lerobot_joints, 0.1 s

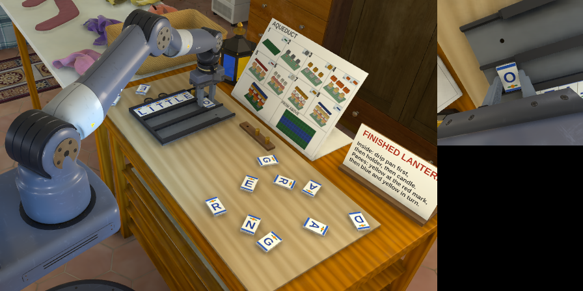R joints -17 78 31 0 71 114, 690 189 33, 0 -1 -100, -99 12 0, 34. Torso joints 539. Base. Camera -189 -713 878, 56 53 -64, 72 -69 6
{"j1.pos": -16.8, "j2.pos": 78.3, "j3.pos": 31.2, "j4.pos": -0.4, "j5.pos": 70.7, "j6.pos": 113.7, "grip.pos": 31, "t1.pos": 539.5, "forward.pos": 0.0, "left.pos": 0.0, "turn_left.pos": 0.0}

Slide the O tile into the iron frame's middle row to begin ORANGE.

{"j1.pos": -17.5, "j2.pos": 75.3, "j3.pos": 38.0, "j4.pos": -0.6, "j5.pos": 67.2, "j6.pos": 114.4, "grip.pos": 1, "t1.pos": 539.3, "forward.pos": 0.0, "left.pos": 0.0, "turn_left.pos": 0.0}
